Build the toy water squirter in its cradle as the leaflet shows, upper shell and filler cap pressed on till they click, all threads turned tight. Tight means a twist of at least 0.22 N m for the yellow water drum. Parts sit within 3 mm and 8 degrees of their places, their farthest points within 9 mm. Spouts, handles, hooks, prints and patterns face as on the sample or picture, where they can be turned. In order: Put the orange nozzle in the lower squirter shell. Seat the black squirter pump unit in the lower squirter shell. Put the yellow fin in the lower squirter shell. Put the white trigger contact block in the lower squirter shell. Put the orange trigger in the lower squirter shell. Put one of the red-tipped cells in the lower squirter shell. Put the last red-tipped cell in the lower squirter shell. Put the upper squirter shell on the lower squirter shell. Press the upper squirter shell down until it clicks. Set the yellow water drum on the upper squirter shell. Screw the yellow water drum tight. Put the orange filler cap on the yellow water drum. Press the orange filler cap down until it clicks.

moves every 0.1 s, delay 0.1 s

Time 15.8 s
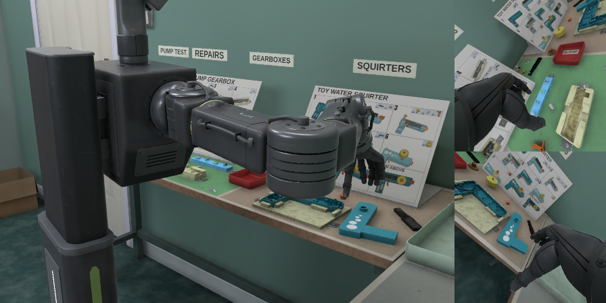C517 R564593487500600500564500577081t513490603i518589604m503590605r489590602l476588586e519549401 L458599638500600494402499479033t513492605i513429605m505463563r492466555l482467550e366549609

L459519554494515499500t500497500i500503500m500501500r500499500l500501500
L460520554495515499500t500486498i501515498m500500499r500500499l500500499
L460520554495515499500t499506500i499494500m500500501r500500501l500500501
L464521548496514499500
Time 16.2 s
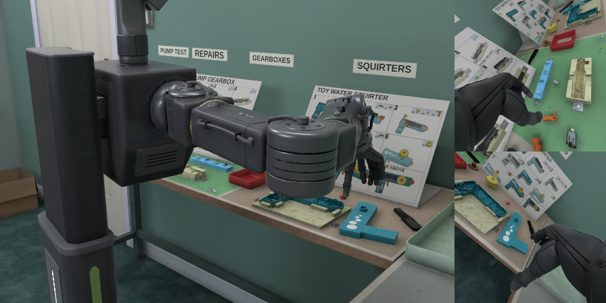C517 R563593488500600500564500577081t513490603i518589604m503590605r489590602l476588586e519549401 L444607658500599486400499497016t513481604i513441605m505463562r492466555l482467549e370550613

L471524538497511499500
L480523525498508500500
L489521513
L495516505
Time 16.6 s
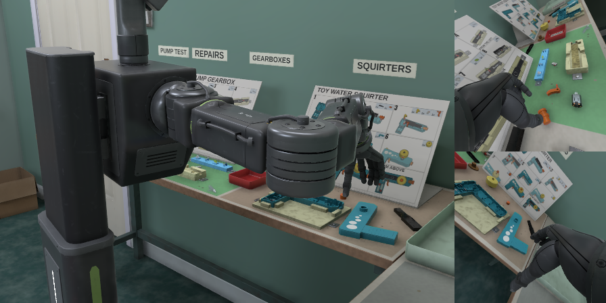C517 R563593488500600500564500577081t513490603i518589604m503590605r489590602l476588586e519549401 L435615669499598482400501508028t512488604i512433605m505463563r492466555l482467550e379551619

L498510501
L499505499
hold
L500500499
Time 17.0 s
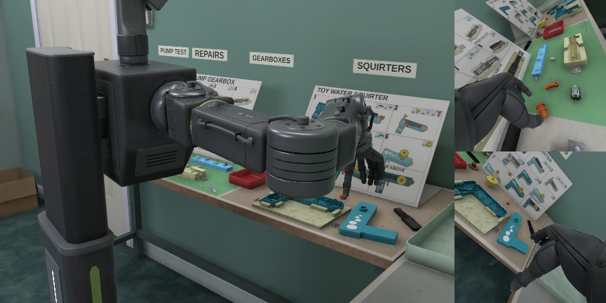C517 R563593488500600500564500577081t513490603i518589604m503590605r489590602l476588586e519549401 L435618669499598483400500508028t512489604i512433605m505463563r492466555l482467550e380551620

hold
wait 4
L500506499
L500513498
L499520498
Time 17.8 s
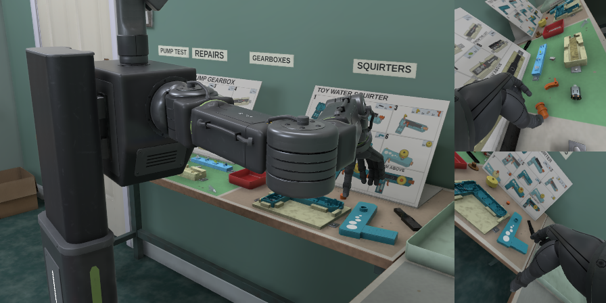C517 R563593488500600500564500577081t513490603i518589604m503590605r489590602l476588586e519549401 L435620669499598483400500508028t512489604i512433605m505463563r492466555l482467550e381552620

L499522499
L499519499
L500514499
L500508499
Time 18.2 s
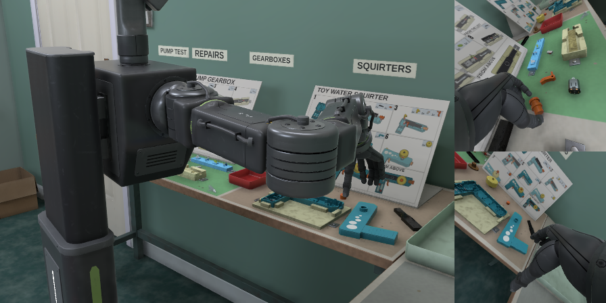C517 R564593488500600500564500577081t513490603i518589604m503590605r489590602l476588586e519549401 L435626669499598482400500508028t512489604i512433605m505463563r492466555l482467550e383553621

L500504499
hold
hold
hold
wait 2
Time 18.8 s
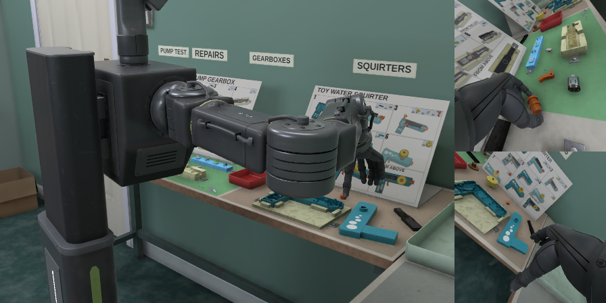C517 R563593488500600500564500577081t513490603i518589604m503590605r489590602l476588586e519549401 L435628669498598483400500508028t512489604i512433605m505463563r492466555l482467550e384553621

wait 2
Lt500494500i500505500
Lt500488500i500511500
Lt500496500i500503500
Lt501493499i501506499m500500498r500500498l501500498
Lt501500500i501502500m499500500r500499500l501500500
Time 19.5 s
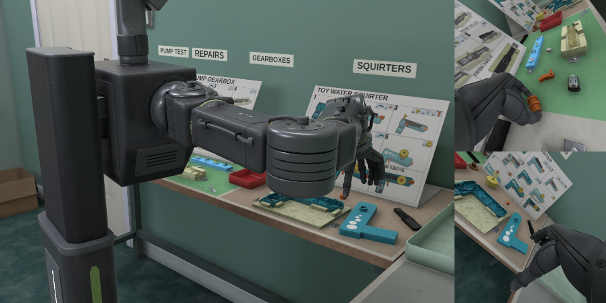C517 R563593488500600500564500577081t513490603i518589604m503590605r489590602l476588586e519549401 L435628669498598483400500508019t512482604i512439605m505463562r492466555l482467550e384553621

Lt501495499i501507499m500500499r500500499l500500499
Lt500491498i501511498m500500497r500500498l500500498
Lt500489498
Lt500489498i501511498r500500498
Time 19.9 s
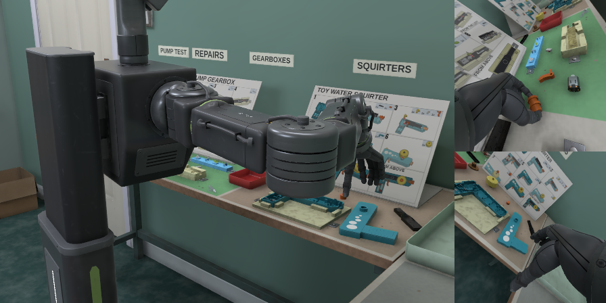C517 R563593488500600500564500577081t513490603i518589604m503590605r489590602l476588586e519549401 L435628669498598483400500508017t513481604i513441605m505463560r492466553l482467548e384553621

Lt501489498m500500497r500500498l501499498
Lr500500498
Lm500500497r500500498l501499498
hold
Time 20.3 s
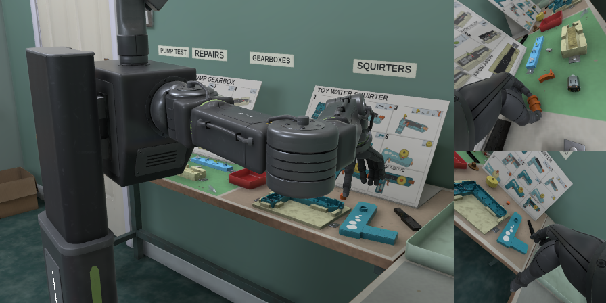C517 R563593488500600500564500577081t513490603i518589604m503590605r489590602l476588586e519549401 L435628669499598483400500508016t512481604i513441605m505463556r492466550l483466546e384553621

Lm500500498r500500498l500500498
R501500495 L499495499
R504502488 L499486499m500500498r500499498l500500498
R508505478 L500473499
R512508467 L502460498
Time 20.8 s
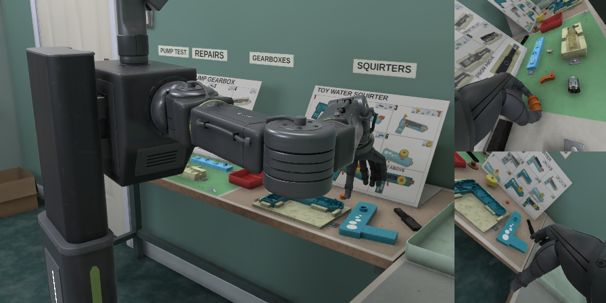C517 R564593486500600500564500577081t513490603i518589604m503590605r489590602l476588586e518549400 L435625669498598483400500508016t512481604i513441605m505463554r492466549l482466544e383553621

R515510460 L510458489501501499500
R516510457 L524465475501503499500m500499499r500499499l500499499
R514509462 L537478463501505499500
R511507470 L546489455501507499500
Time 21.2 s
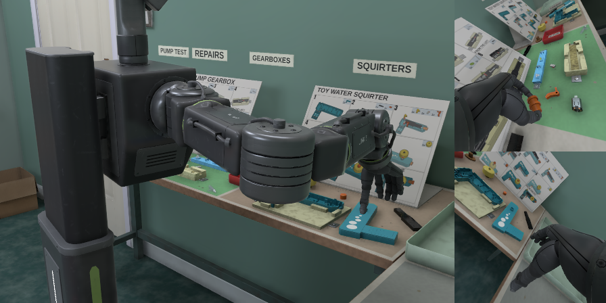C517 R570597471500600500564500577081t513490603i518589604m503590605r489590602l476588586e509549395 L442612662499599484401500511017t512481604i513441605m505462553r492465547l482465543e377550618

R507505481 L550496451501507499500
R504502490 L552499449501508499500
R501500496 L552500448501507499500
L552500448502508498500
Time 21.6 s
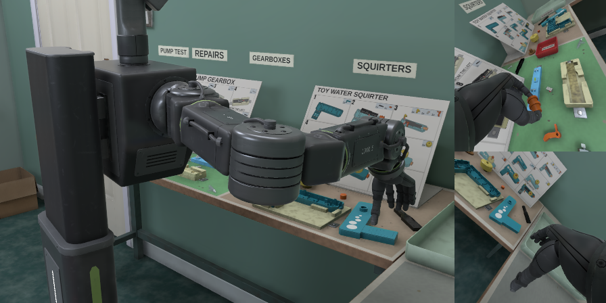C517 R572599466500600500564500577081t513490603i518589604m503590605r489590602l476588586e507549395 L458611647498599486402500519017t512481604i513441605m505462552r492465547l482465542e378550618

L551500448502507498500
L551500448501508498500
L552500448501507499500
L552499449501507499500
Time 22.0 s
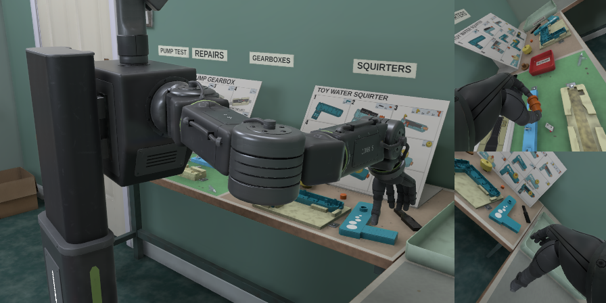C517 R572598466500600500564500577081t513490603i518589604m503590605r489590602l476588586e506549394 L476611629498599489404501527017t512481604i513441605m505462552r492465547l482465542e385551622

L552499449502507498500
L551499449502508498500e551491515
Re499504500 L551499449501508498500e558485513
L550499450502507499500e562484509
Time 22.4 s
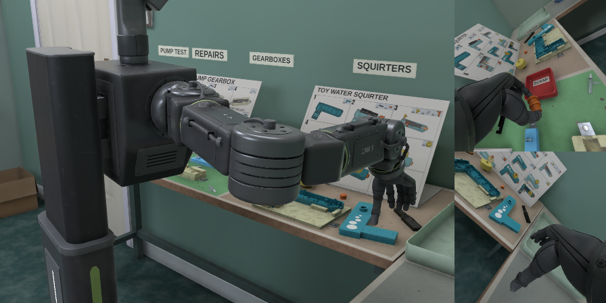C517 R572598466500600500564500577081t513490603i518589604m503590605r489590602l476588586e506549394 L495611611498600491407501536017t512481604i513441605m505462552r492465547l482465542e400552627

L550500449502507499500e564491504
L551500449502507499500e566495499
L551499449501507498500e566496494
L551499450501507498500
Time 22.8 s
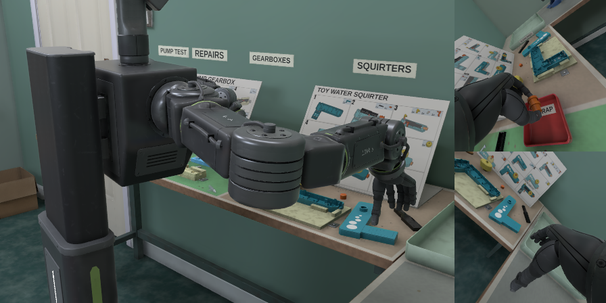C517 R572599466500600500564500577081t513490603i518589604m503590605r489590602l476588586e506550394 L513611593497600493410501544017t512481604i513441605m505462552r492465547l482465542e423548629

L551499450502507498500
L551500450502507499500
L551500449502507499500e565502472
L551500450502507498500e562502467
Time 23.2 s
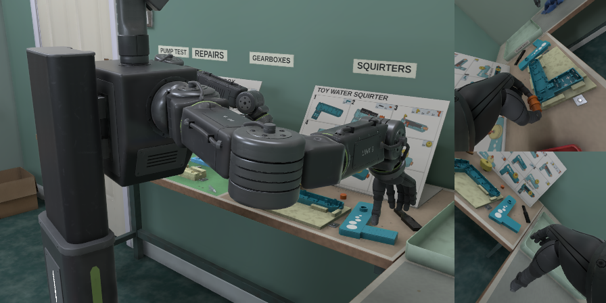C517 R572599466500600500564500576081t513490603i518589604m503590605r489590602l476588586e506550394 L532611576498600496415500552017t512481604i513441605m505462552r492465547l482465542e446548624

L551500450502507498500e560503462
L551499450502507498500e556507457
L551499450501507498500e552510453
L550499450502507498500e548513448
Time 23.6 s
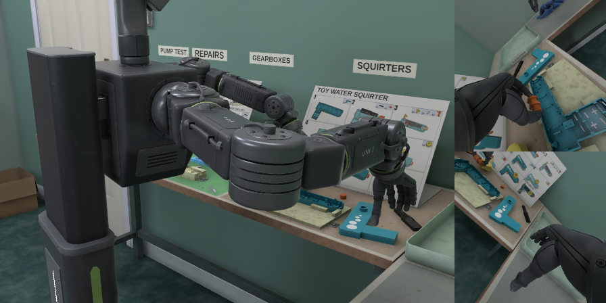C517 R572599466500600500564500576081t513490603i518589604m503590605r489590602l476588586e506550394 L550611558498600498420500560017t512481604i513441605m505462552r492465547l482465542e468549611

L546504455502507498500e543517446
L539511461501506498500
L527517473501504499500
L514519486e513522473
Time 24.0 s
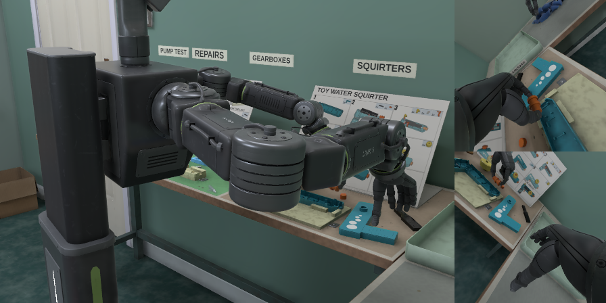C517 R573599465500600500564500576081t513490603i518589604m503590605r489590602l476588586e506550394 L566613542499600500425500566017t512481604i513441605m505462552r492465547l482465542e483554593

L505516496e505519486
L501511500500500499500e500515494
L499506501e500510497
hold
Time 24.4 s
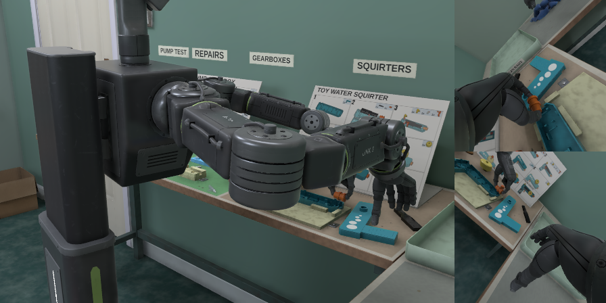C517 R572599466500600500564500577081t513490603i518589604m503590605r489590602l476588586e506550394 L569618540500600500426500567017t512481604i513441605m505462552r492465547l482465542e486561586

hold
L499499501
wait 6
L498499501
hold
hold
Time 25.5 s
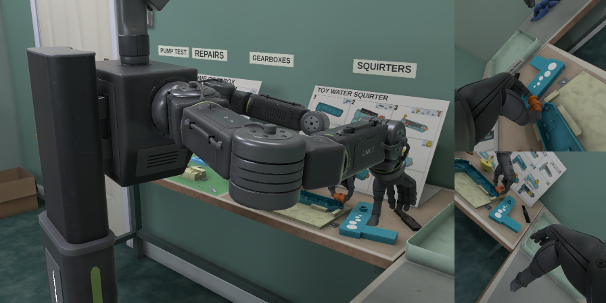C517 R572599466500600500564500577081t513490603i518589604m503590605r489590602l476588586e506550394 L569619540500600500426500567017t512481604i513441605m505462552r492465547l482465542e486562586

hold
L498503501
L498508501e498510498
L498510501500499499500e498513498
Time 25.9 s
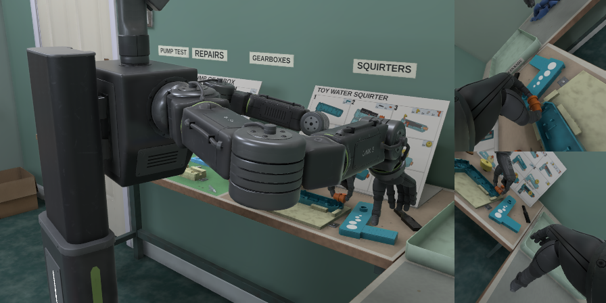C517 R572599466500600500564500577081t513490603i518589604m503590605r489590602l476588586e506550394 L569620540500600500426500567017t512481604i513441605m505462552r492465547l482465542e486562587

L498510501e498512498
L498508501e500510497
L498507500
L499504500
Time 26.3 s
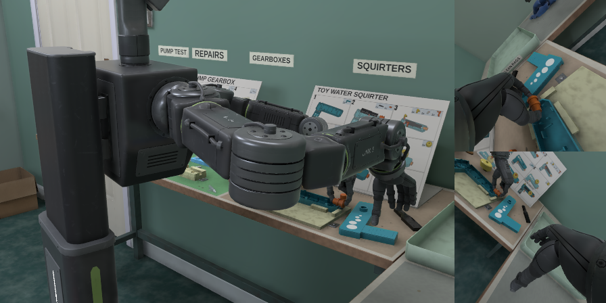C517 R572599466500600500564500577081t513490603i518589604m503590605r489590602l476588586e506550394 L569623541500600500425500566017t512481604i513441605m505462552r492465547l482465542e485566586

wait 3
L498499500
hold
hold
Lt502492499i501508498
Lt500497500i500503500
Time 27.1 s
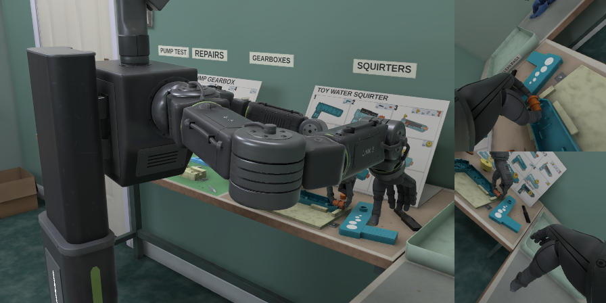C517 R572599466500600500564500577081t513490603i518589604m503590605r489590602l476588586e506550394 L569624540501600500425500566017t512481604i513441605m505462552r492465547l482465542e485567586

Lt500501500i500499500
Lt499501500i500498500
Lt499502500i500498500
Lt500502500i500498500
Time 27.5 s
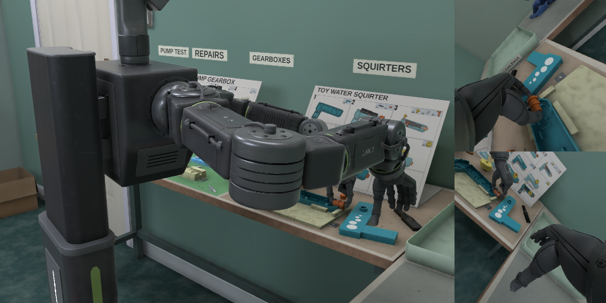C517 R572599466500600500564500577081t513490603i518589604m503590605r489590602l476588586e506550394 L569624540501600500425500566020t513483604i513439605m505462552r492465547l482465542e485567586

hold
Li500498500m500501503r500501502l500501502
Lt500501500m500500505r500501505
Lm500500506l500502505
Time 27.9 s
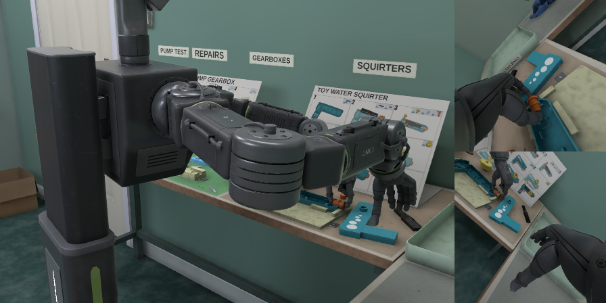C517 R572599466500600500564500577081t513490603i518589604m503590605r489590602l476588586e506550394 L569624540501600500425500566022t513484604i513437605m505462553r492465548l482465543e485567586

Lt500501500m500500505l500501503
Lm500500504
Lm500501504r500500502l500500501
Ll500500501
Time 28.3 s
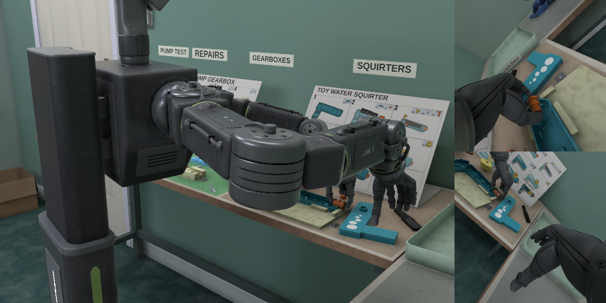C517 R572599466500600500564500577081t513490603i518589604m503590605r489590602l476588586e506550394 L569624540501600500425500566023t512485604i513436605m505463560r492466552l482467547e485567586

hold
L498494500r500501502l501500503
L498487500
L499479500
